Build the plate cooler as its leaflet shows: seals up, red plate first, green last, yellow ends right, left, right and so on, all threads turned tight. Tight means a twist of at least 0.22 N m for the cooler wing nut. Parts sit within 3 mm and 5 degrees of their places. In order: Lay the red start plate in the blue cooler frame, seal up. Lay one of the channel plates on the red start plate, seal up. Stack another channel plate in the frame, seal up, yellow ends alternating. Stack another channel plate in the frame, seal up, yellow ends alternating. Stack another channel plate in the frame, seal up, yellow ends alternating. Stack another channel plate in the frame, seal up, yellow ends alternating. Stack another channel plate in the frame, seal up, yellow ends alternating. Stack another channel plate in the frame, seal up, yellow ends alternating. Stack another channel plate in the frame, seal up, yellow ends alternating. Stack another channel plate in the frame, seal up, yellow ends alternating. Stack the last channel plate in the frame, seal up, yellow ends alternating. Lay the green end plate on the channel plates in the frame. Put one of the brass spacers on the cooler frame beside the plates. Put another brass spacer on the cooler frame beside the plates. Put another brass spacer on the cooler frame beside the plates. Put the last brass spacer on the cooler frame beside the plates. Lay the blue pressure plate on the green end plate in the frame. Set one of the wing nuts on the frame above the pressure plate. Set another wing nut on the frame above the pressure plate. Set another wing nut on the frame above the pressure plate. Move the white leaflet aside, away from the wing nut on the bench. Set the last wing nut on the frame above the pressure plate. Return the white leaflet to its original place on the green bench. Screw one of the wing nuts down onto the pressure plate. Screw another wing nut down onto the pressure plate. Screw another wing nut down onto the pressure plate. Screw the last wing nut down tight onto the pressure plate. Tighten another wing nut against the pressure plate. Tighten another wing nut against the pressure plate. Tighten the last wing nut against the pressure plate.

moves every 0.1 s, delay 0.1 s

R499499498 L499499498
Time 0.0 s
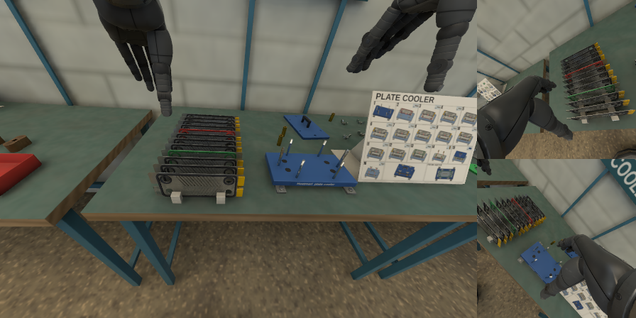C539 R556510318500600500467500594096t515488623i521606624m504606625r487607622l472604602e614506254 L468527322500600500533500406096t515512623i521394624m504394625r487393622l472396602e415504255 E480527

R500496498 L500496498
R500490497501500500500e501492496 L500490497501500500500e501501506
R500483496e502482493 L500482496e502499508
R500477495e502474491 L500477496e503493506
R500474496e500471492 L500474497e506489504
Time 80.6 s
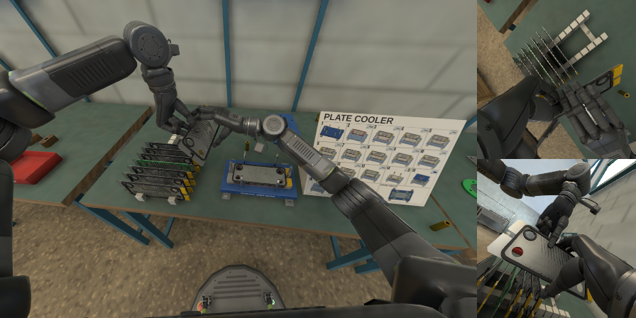C548 R470584353420559510443419514096t516489623i522603624m504605624r487604621l470606601e577598298 L465576346564577491576436490000t515460625i524447626m505446625r490457556l478459551e396539296 E497546

Rt502516503i500492502m500492501r499492501
Rt502515502i500492501m500492500r500492501
Rt502516502i500492502m500493501r500492501l501496502
Rt501517502m500494501r500492501l501495502 L501499499501499499500
Rm500494501l501495503
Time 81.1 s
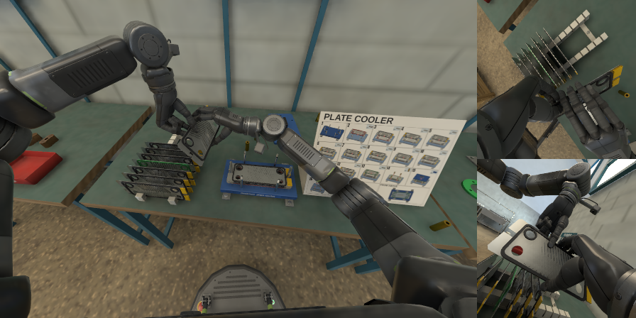C548 R470584353420559510443419514083t519499626i523600625m503595625r485597623l472599605e577598298 L465576346564576492576436490000t515460625i524447625m505446625r490457556l478459551e396539296 E497546

Rt499517501m500493500
Ri500494501m500494500
Rm500495500
Lt503479491i496513495
Lt501490497i498506498m500504499
Lt500501500i501500500m500500501
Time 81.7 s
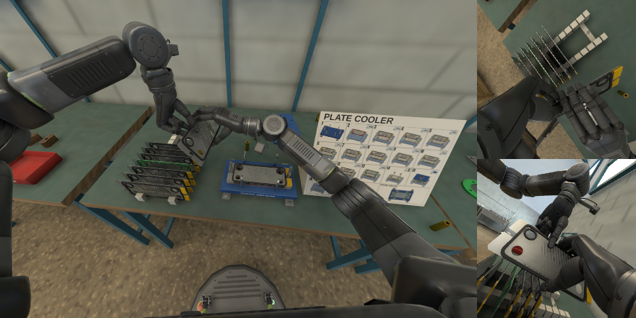C548 R470584353420559510443419514082t519499625i523599625m503593626r485596623l472597606e577598298 L465576346564576492576435491000t515460624i524446626m505446625r490457556l478459551e396539296 E497546

Li501499500m500499500
Lt500501500i500498500m500498500
Lt500502499i499498499m500498499
Lt500503499i500497499m500497499
Lt500508500i501490500m500491500r500501502l500501501
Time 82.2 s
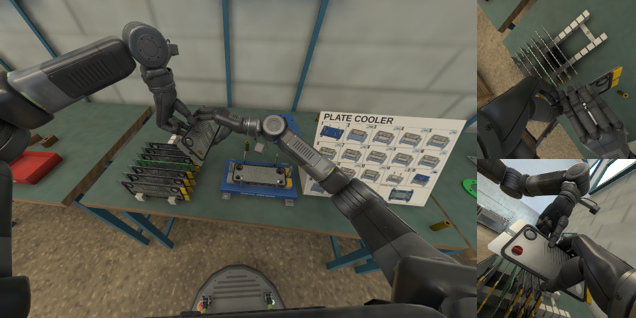C548 R470584353420559510443419514082t519499625i523599625m503593626r485596623l472597606e577598298 L465576346564576492576435490005t515463624i524443625m506443625r490457556l478459551e396539296 E497546

Li500492500m500491500r500502506l501502505
Li499495500m501494500r500501504l500501504
Lm501499500r500501507l500500505
R502499499 L498496499l500501504
R504501498 L495493499r500501505l501501504
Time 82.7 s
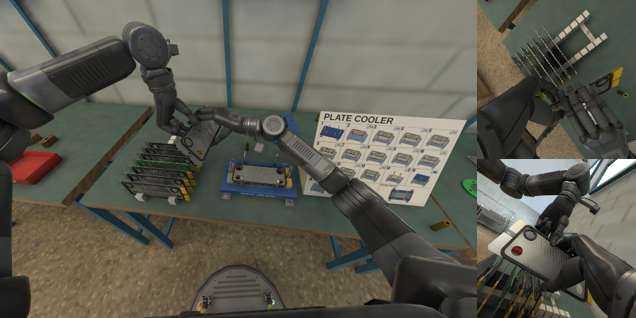C548 R470584353420559510443419514082t519499625i523599625m503593626r485596623l472597606e577598298 L465576346564576492576435490020t515470625i524436625m506435625r490459562l478460556e396539296 E497546

R511505497502496498500e506499499 L489487501501502501500r500500502
R518509495504491495500 L483482503502505502500r500500501
R525511495507483491500 L478486508504512504500
R530511494511474488500 L475498512508521507500e493495493
R533509493514468485500 L473510517512529509500
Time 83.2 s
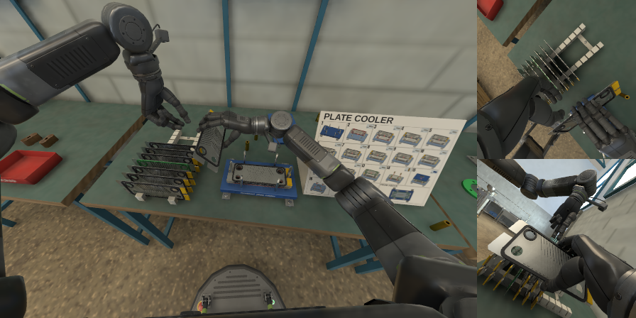C548 R478589351425566500434425497082t519499625i523599625m503593626r485596623l472597606e580597299 L456570349560579488576439478020t515470625i524436625m506436625r490460566l479461559e394537294 E497546

R533508492514466483500 L473517518514534511500
R532508492514465483500 L473520519515537512500
R531509491515465483500e478461522 L473521518516537512500
R531509491515465482500e479462517 L474520517516537512500
R532508490515466482500e481467514 L475520516516537512500
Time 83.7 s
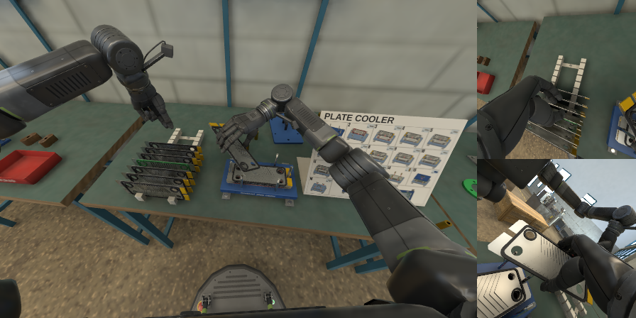C548 R497596346454587482437454437082t519499625i523599625m503593626r485596623l472597606e572581309 L440581359531593481552466421020t515470625i524436625m507436625r490460566l479461559e387540289 E497546

R531509490514466482500e487466510 L475522517516537511500
R532509490515466482500e494460510 L474523517516537511500
R529510491513469484500e499462506 L477524514514532510500
R526511491511473487500e502469503 L483526510511524508500
R518510493507482491500e501481501 L491525505507515505500
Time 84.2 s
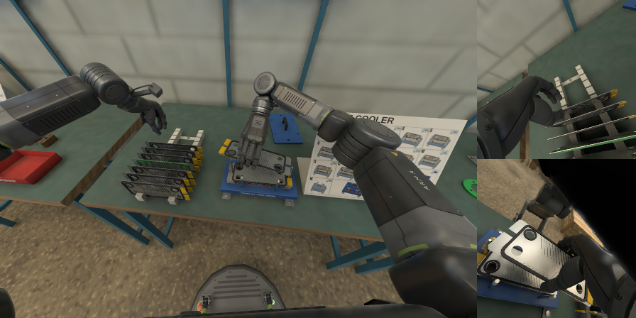C548 R514602342491599490477488403082t519499625i523599625m503593626r485596623l472597606e569563314 L426593369503600495497496400020t515470625i524436625m507436625r490460566l479461559e379548282 E497546

R511507496504491495500e500490501 L497520502
R505505498502497498500e499496501 L500511500
L501504499
R501498499500500500500
R500498499
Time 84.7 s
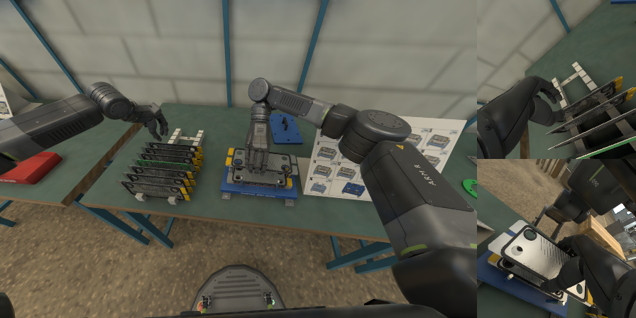C548 R518606341499600495490495401082t519499625i523599625m503593626r485596623l472597606e570557314 L424601370500600500488500401020t515470625i524436625m507436625r490460566l479461559e377553280 E497546

L501498499
R501499499 Lt500499500
R501501499500500499500 L501502499t500498499
R501506499500500498500e496499501 L502509499t501493498i499503499m500502499
R501510499e495497502 L501516499t500498500i500503500m500502500
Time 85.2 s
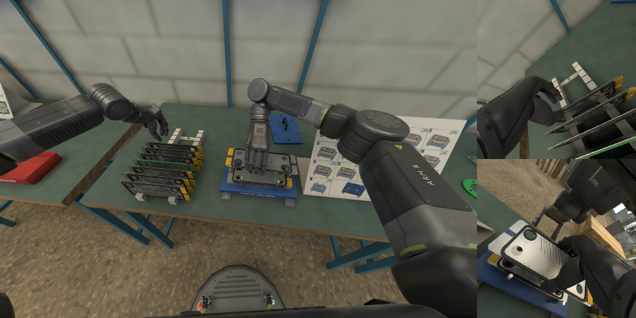C548 R517607341500600495490495401082t519499625i523599625m503593626r485596623l472597606e569558314 L424602370500600500488500401018t515469624i524436625m507436625r490460566l479461559e377553280 E497546

R501513499500499499500e495500501 L501521499t500497500i500501500m500501500
R501516499e495505501 L501520499t501491498i500504499m500504499r500500498l500500498
R500521499 L502517499t500501500i500501500m500501500r500500501l500500501
R501520499 L501513499t500498499i500502500m500501500r499500500l500500501
R501517499 L501508499t500494498i499504499m499503499r500500498l500499499
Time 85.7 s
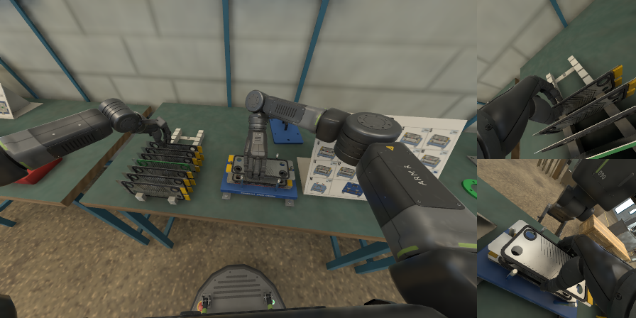C548 R517616341501600494490494401082t519499625i523599625m503593626r485596623l472597606e567559315 L424612370500600499488500401009t516463623i523440625m507439624r490460565l479461559e377557280 E497546

R501511499 L501505498t501488496i499506498m499505498l501500497
Lt501492498i499504499r500500497l501499497
Lt499509503i501496502m501498502r500500502l500500502
Lt499512504i501495502m501496503r500500502l500500502
Lt499513503
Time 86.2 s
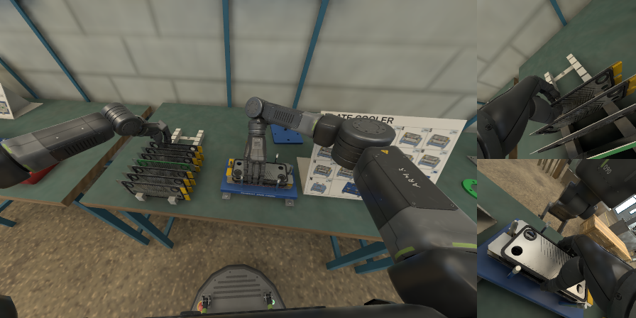C548 R517620341501600494490495401082t519499625i523599625m503593626r485596623l472597606e567562315 L424615370500600500488500401010t515465624i523440625m506440625r490460565l479461559e377558280 E497546

Lt500504500i500499500r500500501l500500501
L501498499t500499499r500500501
R502498498 Lt500498499m500500499
Lt500498500
R501498499 Lt500499500
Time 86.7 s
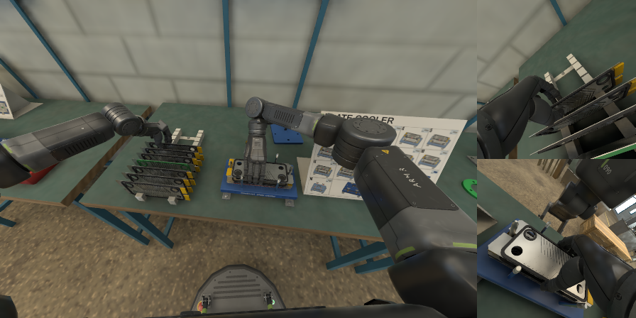C548 R518620341501600494490495401082t519499625i523599625m503593626r485596623l472597606e567562314 L424615370500600500488500401014t515468624i523439625m507439625r490460566l478461559e377558280 E497546

hold
hold
Rt499511501i500496501m500497500r500496501 Lt500497500i500503500m500503500
Rt500503500i500499500m500499500r500499500 Lt500495500i500505500m500504500
Rt500499500i500501500m500501500r500501500 Li500505500m500504500
Rt500499500i500501500m500501500r500501500l500501499 Lt500495500i500506500m500505500
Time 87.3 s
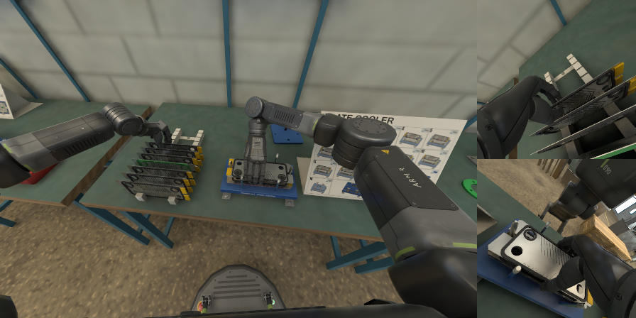C548 R517620341501600494490495401083t519498625i522600625m503593626r484596623l472597606e567562314 L424615370500600500488500401009t515465624i524441626m507441625r490460566l478461559e377558280 E497546

Rt500499500i500502500m500502500r500502500l500502499 Lt500496500i500506500m500505500
Rt500499500m500503500r500503500l500503499 Lt500495500i500506500m500505500
Rt499494499i500505499m500509500r501504500l500506497 Lt500498499i500502499m500501500
Rt498487496i499510496m501517497r501513496l501506496 Lt501489496i499505497m499503498r500500499l501500499
Rt497489496i499508497m501517496r502511496l501506496 Lt502482493i497509496m499506496r500500497l501500497
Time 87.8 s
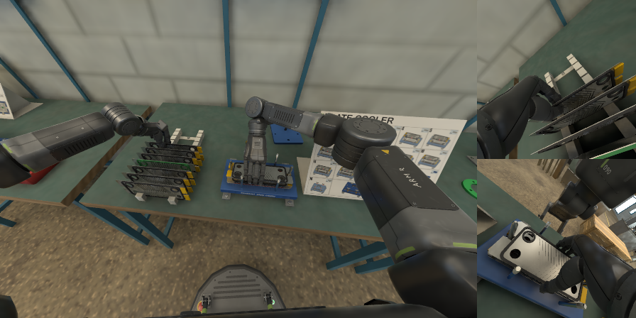C548 R517620341501600495490495401095t519493624i523605624m503601626r485601623l472601604e567562315 L424614370500600500488500401001t515463625i524447626m507446626r490460566l478461559e377558280 E497546

Rm501508497 Lt503476490i497511494m499509495
Rt498497498r502503499l500505497 Lt503478491i497511495r500500497
R501497499m500498500 L501497499i497512495r500500497l500500498
R501494499 L501495499l501500498
R501483499t499499500l499504498 L501489499r500500497l501499498
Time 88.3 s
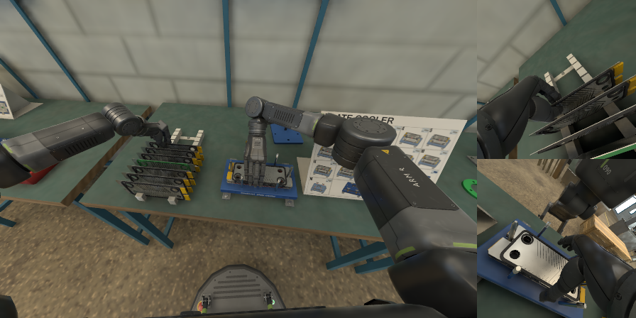C548 R517620341501600494490495401096t516484621i522611622m504612622r487612619l473605602e567562314 L424615370500600499488499401000t515460624i524447626m506446625r490460562l479460556e377558280 E497546

R501471498500501500500m500499500l499503498 L501483499r500500497l500499498
R500459499500502501500e502473501 L501474499
R498453500498505502500e499467501 L501466499r500499497l500500498
R494456503495512506500 L501456499
R489465504492519510500 L502452498l500499498
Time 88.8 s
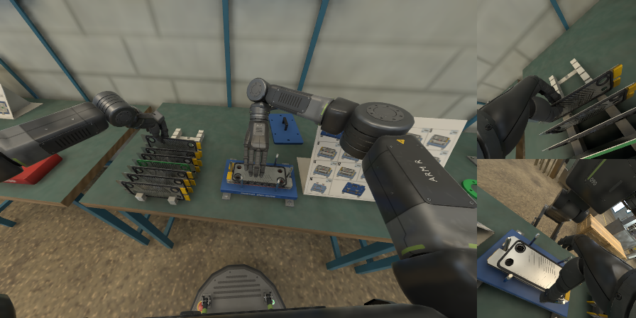C548 R517603341500600493487494401096t515483621i522611622m504611622r488612619l472609599e568552315 L424605370500600500488500401000t515460624i523446626m506446625r490460558l479460553e377554280 E497546

R486472506490525513500 L506453497498496498500e504480504
R484476507489528514500 L511459495496491497500t502479491r499499499
R484478507489529515500 L517471491493483495500
R483478506489530515500 L524483487490476492500
R482478506489530515500e526523491 L527490484488471491500
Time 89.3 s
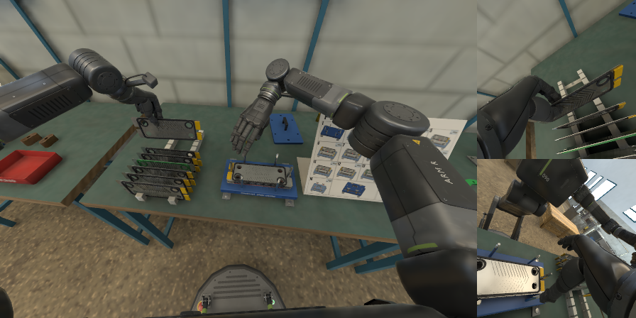C548 R508588344472594482450470419096t515483621i522611622m504611622r488612619l472609599e575553313 L428584368505600495501494400000t515460624i523446626m506446625r490458556l478459551e380545282 E497546

R482478505489530515500e526533489 L528492483487469490500
R483478505488530516500e525538486 L529493483487468490500
R483477505489530516500e525534484 L529494483487469490500
R482477505489530516500 L528494483487469490500
R481479504489530515500 L528494482487469490500
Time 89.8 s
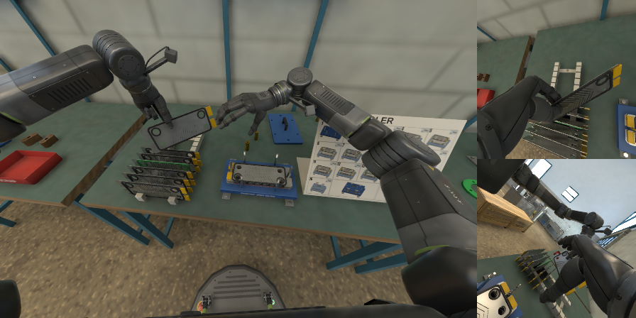C548 R496576348439579489429440464096t515483621i522611622m504611622r488612619l472609599e588568307 L443580359530594482550468420000t515460624i523446626m506446625r490458556l478458551e387541290 E497546

R481483503490527514500 L528493482487469490500e515493510
R482489502492523512500 L527494481487469490500
R485501501495516508500 L526494482488470491500
R488509500498508504500e500508496 L524495484489473491500
R492512500e497507498 L518497488491480493500
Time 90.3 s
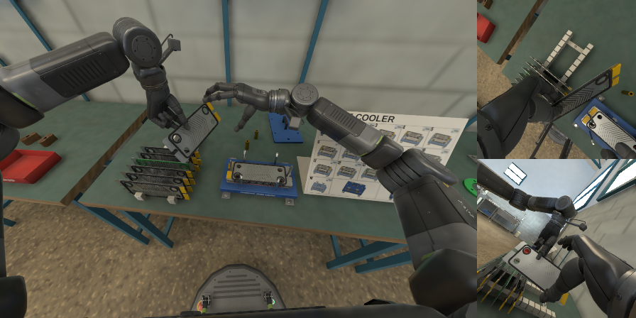C548 R486567351423563508437422506096t515483621i522611622m504611622r488612619l472609599e596575301 L459576349556582486576443468000t515460624i523446626m506446625r490458556l478458551e394537295 E497546

R495509499500501501500e497506499 L511497492494487495500
R498505499 L505498495498494498500
L502498497500498499500
hold
hold
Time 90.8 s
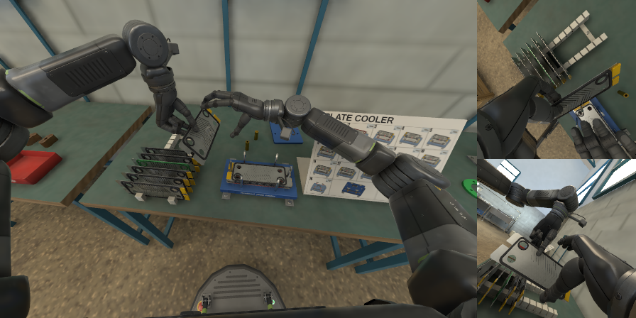C548 R484573352422562510439421508096t515483621i522611622m504611622r488612619l472609599e595578300 L465576346564577492576436490000t515460624i523446626m506446625r490458556l478458551e396538296 E497546

hold
hold
L499499499
R499499498
L499499499
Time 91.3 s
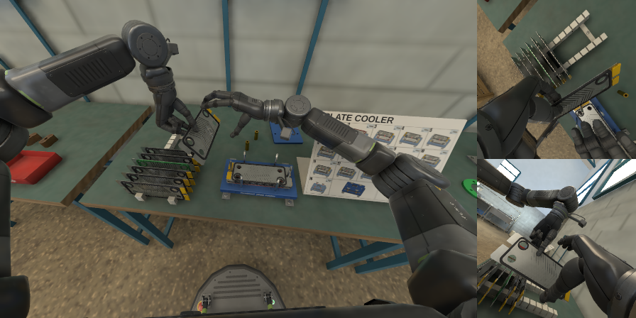C548 R484573352422562510439421508096t515483621i522611622m504611622r488612619l472609599e595578300 L464576346564576492576435490000t515460624i523446626m506446625r490458556l478458551e396538296 E497546

hold
hold
R500500499
R495504500499500500500
R490508500498500501500
R483513501497501501500
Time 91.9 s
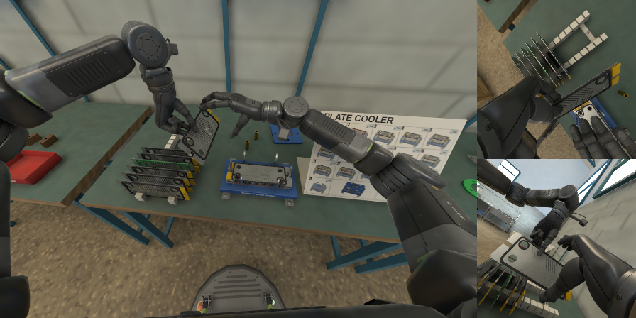C548 R482574352422562509439421509096t515483621i522611622m504611622r488612619l472609599e594578301 L464576346564576492576435490000t515460624i523446626m506446625r490458556l478458551e395538296 E497546

R479517502496501501500
R478517501
R480515500
R485511500500501500500
R490507500 Li497514494m499508496r500499500
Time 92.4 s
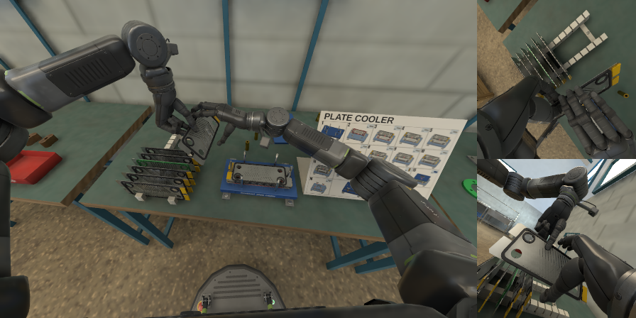C548 R471583353421561507440421513096t515483621i522611622m504611622r488612619l472609599e585585303 L464576346564576492576435490000t515460624i523446626m506446625r490458556l478458551e396538296 E497546

hold
hold
R501499499
hold
Rt502509503i500497502m500495502r500494502l500497502
Rt502515505i500492503m500492502r499492502l498497502
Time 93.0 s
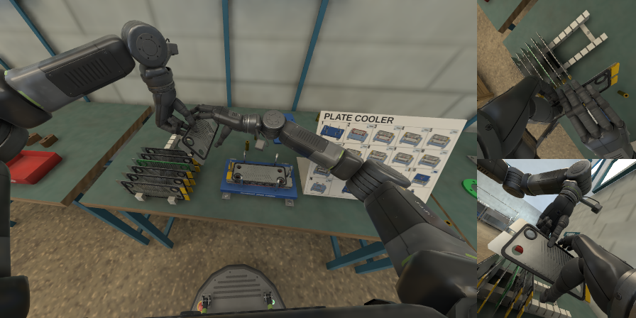C548 R470584353421561507440421513096t515483621i522611622m504611622r488612619l472609599e584585303 L464576346564576492576435490000t515460624i523446626m505447624r490457556l478458551e396538296 E497546

Rt502515504i501492502m499492501r498492502
Rt502515504i501492503m499492501r497492502l499498502
Rt501512502i501492502m499492501r498492502l500498502 Lt501480492i498514494m500507497
Rt501512502i501492502m500493501r499492501
Rt502516502i501492502m500493501r500492501l501496502
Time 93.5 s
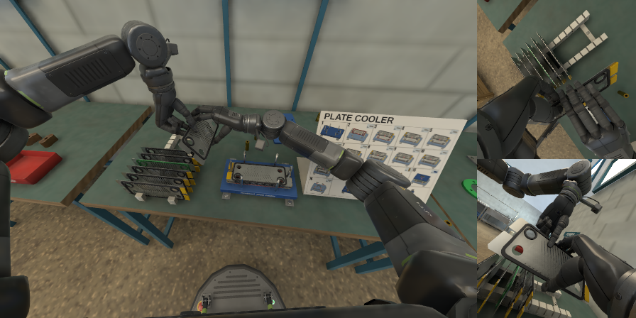C548 R470584353421561507440421513088t517499626i523603625m503600625r485600622l470605602e584585303 L464576346564576492576435490000t515460624i523446626m505447624r490457556l478458551e396538296 E497546

R500499498t502518502i501495502m501492500r501492501
Rm501492500r501492501
Ri500493502l501498501
Rt499518501l501498501
Ri500494502m500494500r501494501l501498501
